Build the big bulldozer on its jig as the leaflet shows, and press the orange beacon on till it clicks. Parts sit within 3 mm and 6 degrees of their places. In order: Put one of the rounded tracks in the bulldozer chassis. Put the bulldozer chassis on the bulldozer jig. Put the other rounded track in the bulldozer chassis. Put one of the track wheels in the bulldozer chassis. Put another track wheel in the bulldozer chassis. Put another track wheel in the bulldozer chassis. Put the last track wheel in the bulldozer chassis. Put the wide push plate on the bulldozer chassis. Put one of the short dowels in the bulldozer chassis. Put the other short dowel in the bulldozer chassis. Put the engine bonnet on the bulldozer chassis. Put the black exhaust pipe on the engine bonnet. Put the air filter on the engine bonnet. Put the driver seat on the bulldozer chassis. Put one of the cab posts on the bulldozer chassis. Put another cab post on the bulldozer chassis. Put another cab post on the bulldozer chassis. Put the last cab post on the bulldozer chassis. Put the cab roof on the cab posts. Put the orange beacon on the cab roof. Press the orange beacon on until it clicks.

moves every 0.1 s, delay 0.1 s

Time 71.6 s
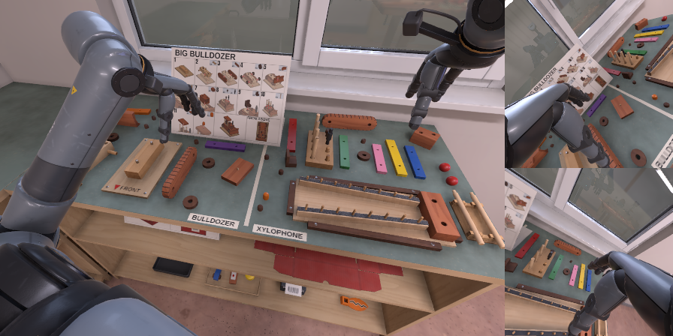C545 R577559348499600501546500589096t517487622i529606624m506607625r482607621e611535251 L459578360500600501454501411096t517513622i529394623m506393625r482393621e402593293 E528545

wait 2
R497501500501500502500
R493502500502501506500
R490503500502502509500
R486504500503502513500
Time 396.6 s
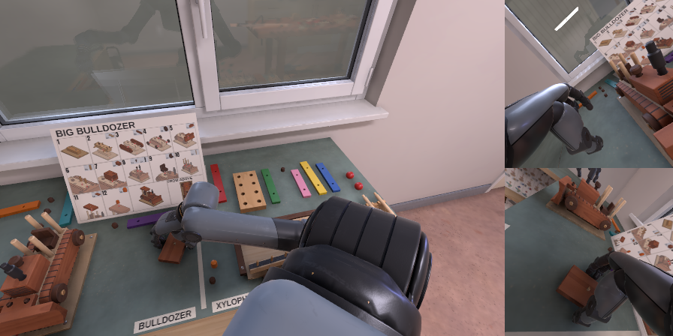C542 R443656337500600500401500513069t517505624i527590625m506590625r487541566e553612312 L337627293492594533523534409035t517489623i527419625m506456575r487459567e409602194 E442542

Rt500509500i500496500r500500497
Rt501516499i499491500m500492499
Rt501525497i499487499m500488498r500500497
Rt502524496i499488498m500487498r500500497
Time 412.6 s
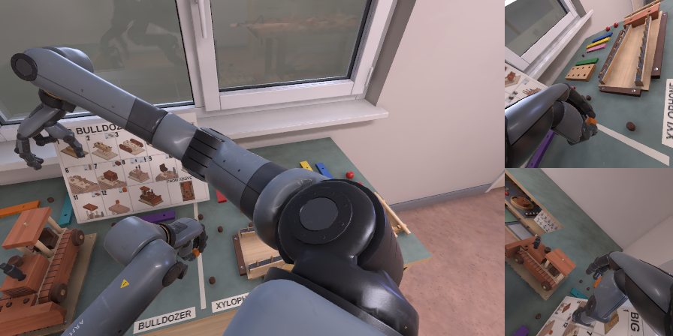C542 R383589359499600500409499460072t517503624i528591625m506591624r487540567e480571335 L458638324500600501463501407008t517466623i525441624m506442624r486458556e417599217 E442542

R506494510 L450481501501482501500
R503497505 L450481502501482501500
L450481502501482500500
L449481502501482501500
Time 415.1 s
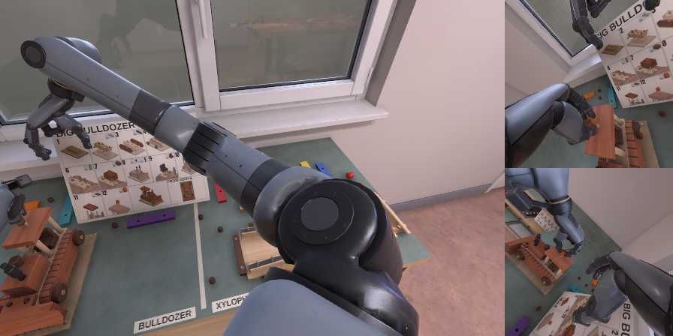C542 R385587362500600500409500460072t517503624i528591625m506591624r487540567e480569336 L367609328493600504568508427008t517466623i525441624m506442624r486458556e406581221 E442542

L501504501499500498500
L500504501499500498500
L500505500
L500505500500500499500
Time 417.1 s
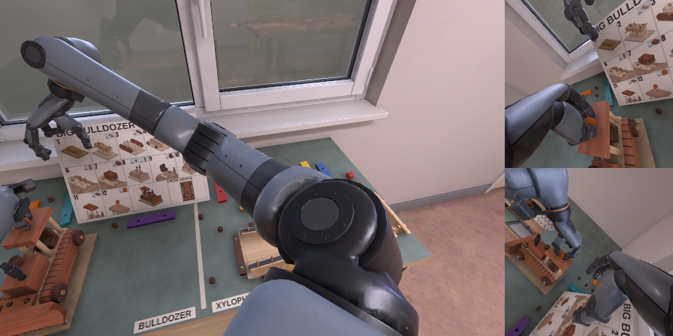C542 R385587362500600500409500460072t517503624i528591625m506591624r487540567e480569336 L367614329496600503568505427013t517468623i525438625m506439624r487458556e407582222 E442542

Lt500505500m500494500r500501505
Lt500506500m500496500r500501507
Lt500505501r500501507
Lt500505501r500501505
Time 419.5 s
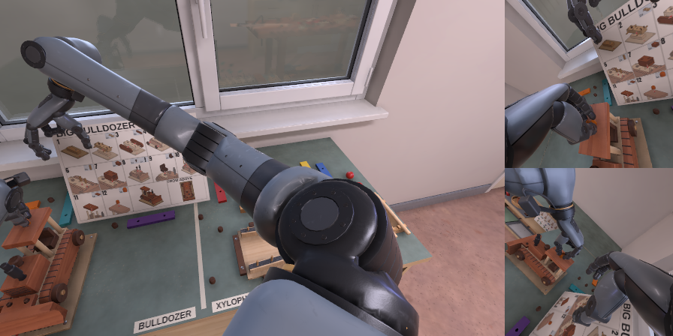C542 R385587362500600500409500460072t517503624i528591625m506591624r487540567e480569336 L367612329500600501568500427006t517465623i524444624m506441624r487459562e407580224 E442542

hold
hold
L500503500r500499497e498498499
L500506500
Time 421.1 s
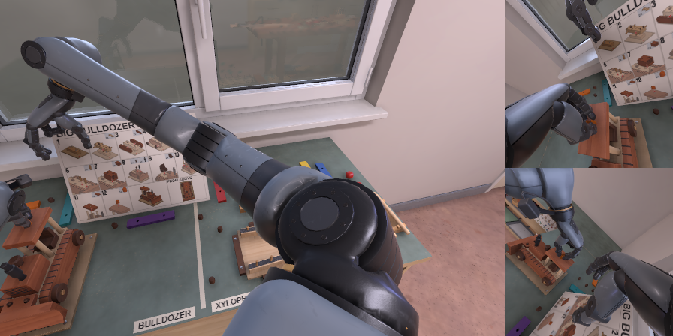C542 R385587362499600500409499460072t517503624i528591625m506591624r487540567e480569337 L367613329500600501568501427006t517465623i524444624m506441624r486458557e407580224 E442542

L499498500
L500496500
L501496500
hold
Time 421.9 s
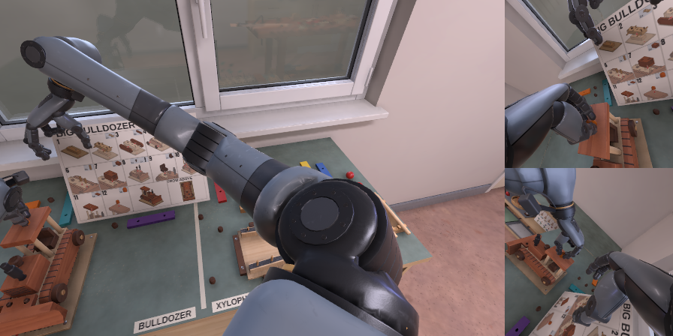C542 R385587362500600500409500460072t517503624i528591625m506591624r487540567e480569336 L367611329500600501568500427006t517465623i524444624m506441624r486458557e407579224 E442542

hold
hold
L500501500
L500503500500499500500
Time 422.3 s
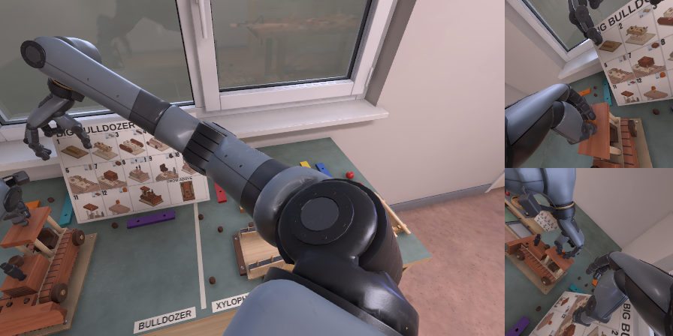C542 R385587362500600500409500460072t517503624i528591625m506591624r487540567e480569336 L367612329500600501568500427006t517465623i524444624m506441624r486458557e407579224 E442542

L500504500
L500503500t502482494i499509497m500509496
L500502499t501494498i500503499m500503499
Lt500501500i500499500m500499500
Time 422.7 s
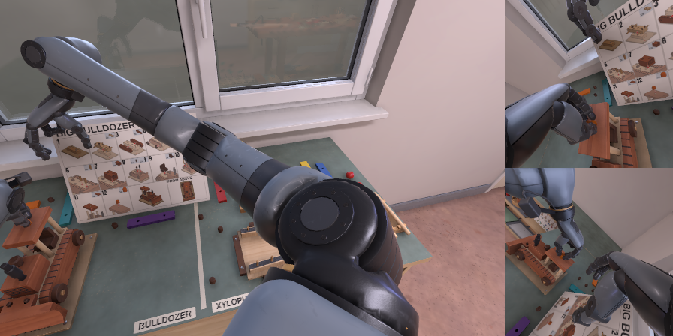C542 R385587362500600500409499460072t517503624i528591625m506591624r487540567e480569336 L367612329500600501569501427007t517466623i524444624m506441624r486458557e407579224 E442542

Li500498500
L500502500t500501500i500498500m500498500
Lt500502500i500497500m500498500
Lt500505500i501493500m500494500r500501502
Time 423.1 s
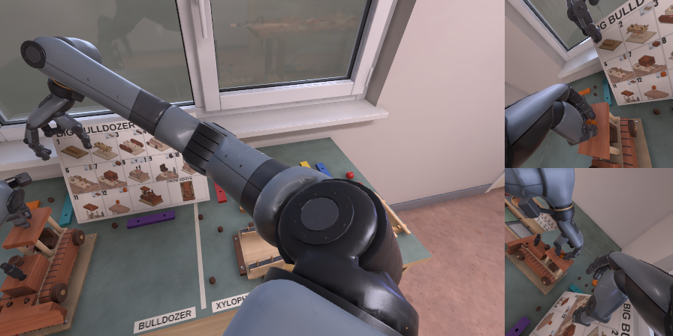C542 R385587362500600500409500460072t517503624i528591625m506591624r487540567e480569336 L367613329500600501569500427012t517468623i525441624m506438625r486458557e407579224 E442542

Lt500505500i501492500m500494500r500501505
Lm500496500r500501505
Lm500499500r500501506
Lm500501500r500501505
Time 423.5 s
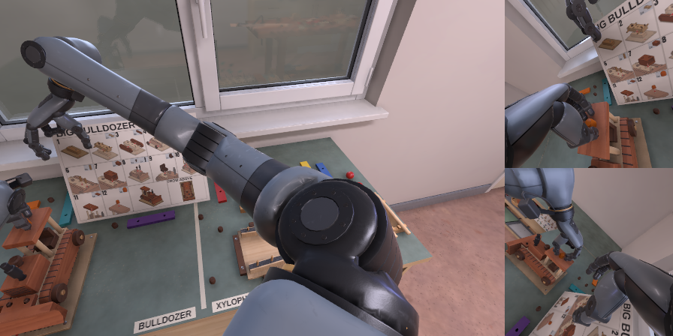C542 R385587362500600500409500460072t517503624i528591625m506591624r487540567e480569336 L367613329500600501569500427023t517473623i525434624m506433624r487459562e407580224 E442542

Lr500501504
hold
Lr500500501
Lr500500501
L500499500t500503500i500496500m500496500
L500495500
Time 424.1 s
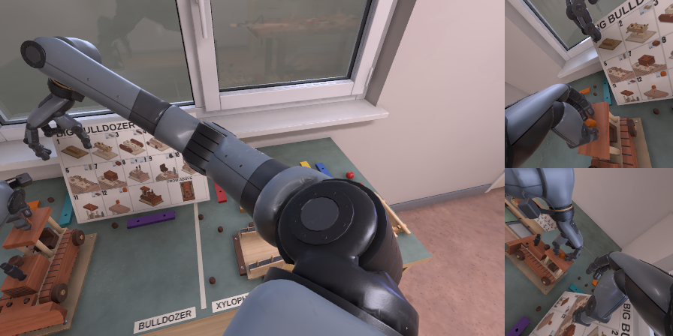C542 R385587362500600500409500460072t517503624i528591625m506591624r487540567e480569336 L367613329500600501569500427024t517473623i525433624m506433624r487460567e407579224 E442542

L500489500
L500480500
L500474500t500503500i500498500m500497500
L500472500t500509500i501492500m500492500
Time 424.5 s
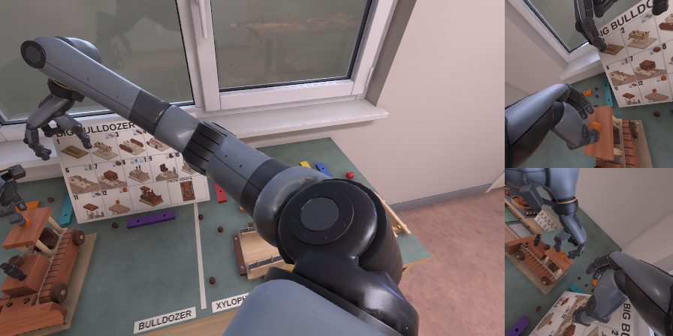C542 R385587362500600500409500460072t517503624i528591625m506591624r487540567e480569336 L367605329500600501569500428030t516476623i526429624m506430624r487460567e406576225 E442542

L500473500t500514500i501487500m500487500
L500479500t500517500i502483500m500483500
L500486500t500513500m500487500
hold
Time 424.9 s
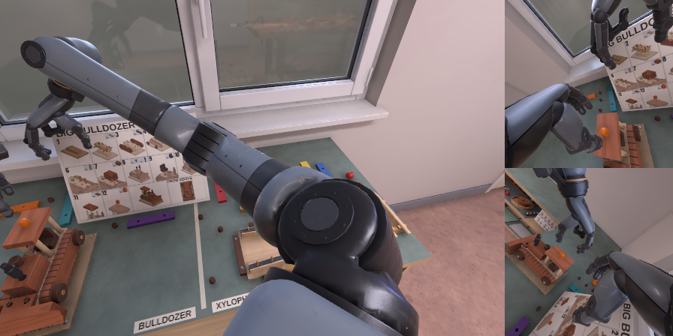C542 R385587362500600500409500460072t517503624i528591625m506591624r487540567e480569336 L367596329500600501569500427064t516493623i527413624m506413625r487460567e406572226 E442542

L500498500
hold
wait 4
L497501496500502500500
L492502492500505500500
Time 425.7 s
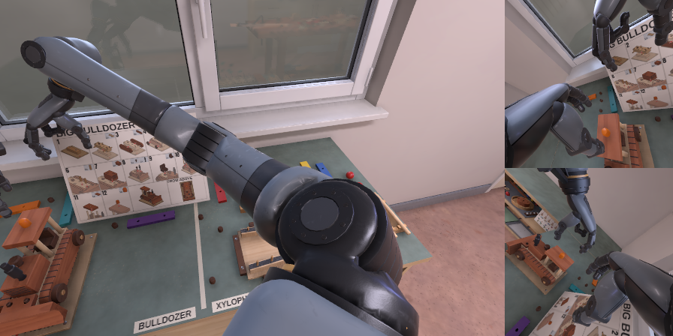C542 R385587362500600500409500460072t517503624i528591625m506591624r487540567e480569336 L367596329500600500568500427069t516496623i527411624m506410625r487460567e405572225 E442542

L485504487500508500500
L480506483500511500500
L474508477500515499500
L470508474500518499500e488497479
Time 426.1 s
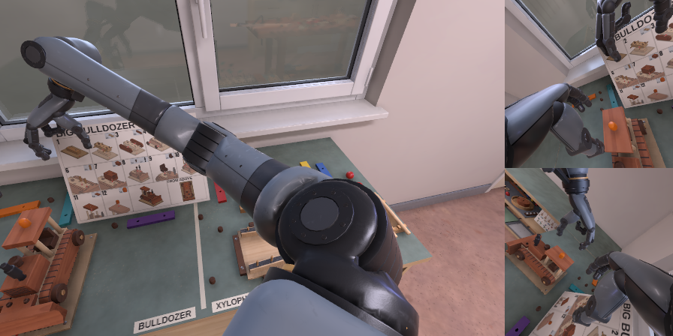C542 R385587362500600500409499460072t517503624i528591625m506591624r487540567e480569336 L360598323500600500557500418069t516496623i527411624m506410625r487460567e402574219 E442542

L468509472500518500500
L468508472501518500500
L469509472501518500500
L469508473500518500500
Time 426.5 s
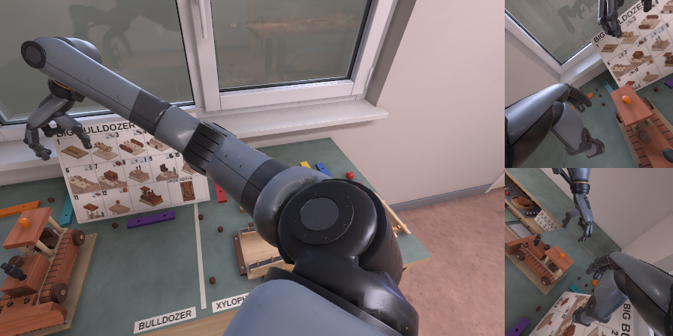C542 R385588362500600500409499460072t517503624i528591625m506591624r487540567e480569336 L346602311501600500532500405069t516496623i527411624m506410625r487460567e398572213 E442542

L473507477500516500500
L479505481500513500500
L485504487500509501500
L491502492500505501500
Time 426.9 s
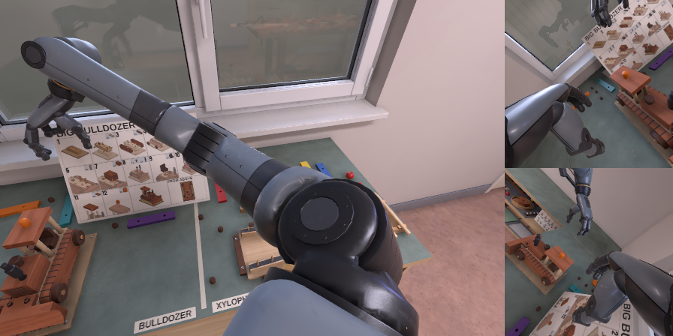C542 R385588362500600500409500460072t517503624i528591625m506591624r487540567e480569336 L335605302501600500510500401069t516496623i527411624m506410625r487460567e398565216 E442542

L496501496
L499499499500501500500
hold
hold
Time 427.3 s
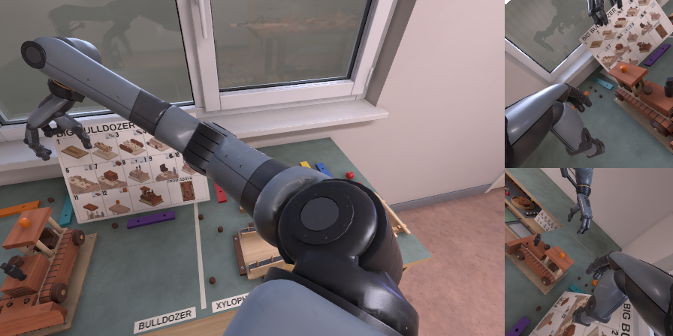C542 R385588362500600500409500460072t517503624i528591625m506591624r487540567e480569336 L333605300500600501506500400069t516496623i527411624m506410625r487460567e398564217 E442542

hold
hold
hold
hold
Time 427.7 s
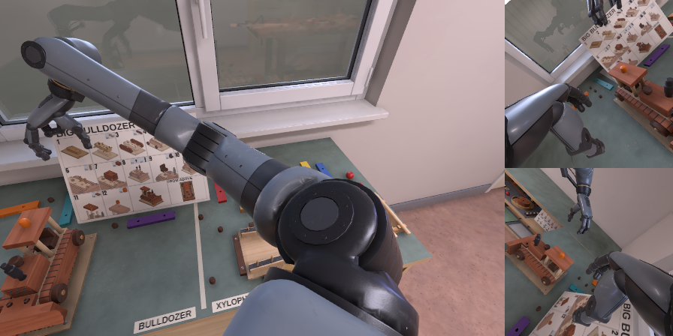C542 R385588362500600500409500460072t517503624i528591625m506591624r487540567e480569336 L333605300500600500507500400069t516496623i527411624m506410625r487460567e398564217 E442542

hold
hold
hold
hold
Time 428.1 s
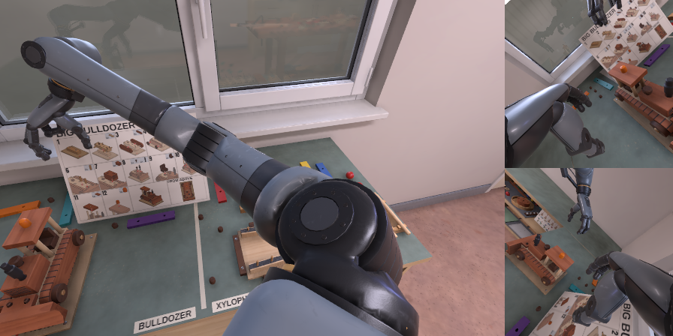C542 R385588362500600500409500460072t517503624i528591625m506591624r487540567e480569336 L333605300500600500507500400069t516496623i527411624m506410625r487460567e398564217 E442542

done
